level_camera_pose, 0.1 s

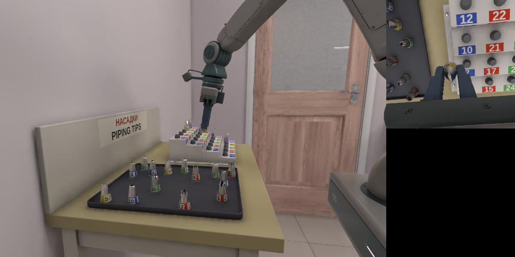R 39 98 698, -17 99 2, 18 1 98, 19. Camera 233, 0 16 99, 100 1 0
R510525424483599502518501598019

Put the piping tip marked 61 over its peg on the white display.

R509525439483598503519501598016
